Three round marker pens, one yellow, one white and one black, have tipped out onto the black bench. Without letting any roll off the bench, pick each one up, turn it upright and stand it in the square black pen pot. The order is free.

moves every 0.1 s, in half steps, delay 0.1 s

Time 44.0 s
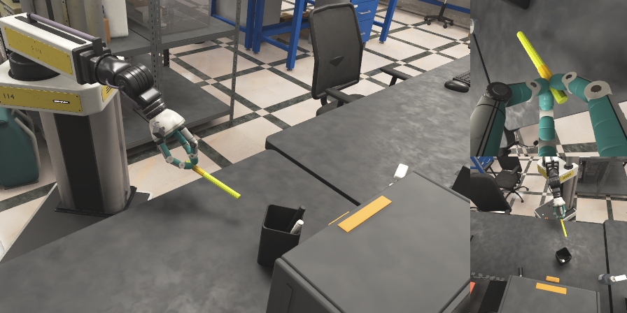C535 R481651459560575470433567533006t500491644i511504645m489504645e425607493

R500454500t500509495i486493492m513493492e504452500
R500466500t500514492i482490488m517490488e506460498
R500482500t500496503i505503504m495503504e504480500
Rt500498503i503502504m498502504
Rt500499503i501501504
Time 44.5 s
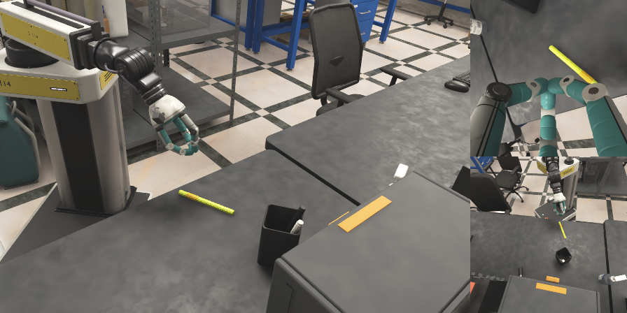C535 R481643459559576471432565534001t500491645i507504644m493504644e425596492

Rt500503501i498499501m502499501
Rt500504500i496498500m504498500
Rt500505500i495497500m504498500
Rt500504498i495497497m504497497
Rt500511494i486492491m513492491
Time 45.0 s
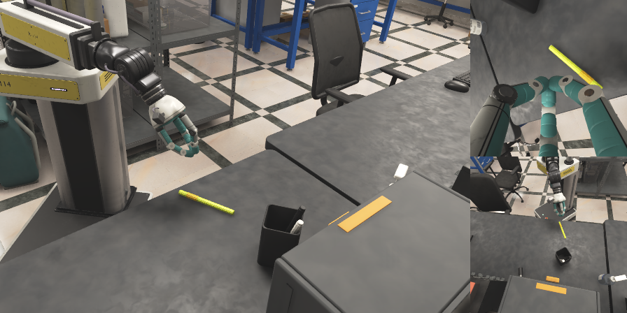C535 R481643459559576471432565534000t500493646i506504647m494504646e425597492

Rt500518490i478487484m521488485
Rt500519489i477487483m522487484
R504492496498494494500t500512493i484490488m516491489
R510480492493488488500t500495498i501500496m499500497
R515466489491480478500t500482500i515509500m485509500
R519456489491474472500t500481500i518511501m482510501
R516458491493476474500t500484501i515509502m485509502
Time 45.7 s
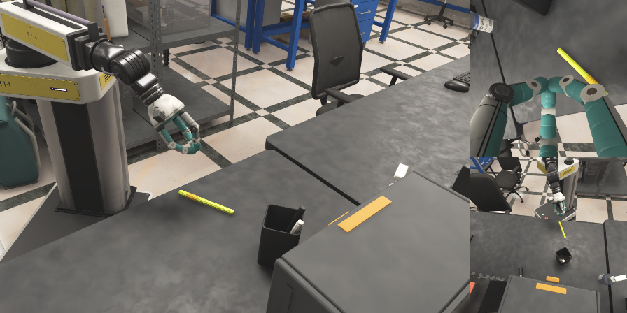C535 R483640458566570473435572526004t500489645i508504645m492504645e423597490

R510466496493482480500
R504480500495490488500t500498500
R500490500
hold
hold
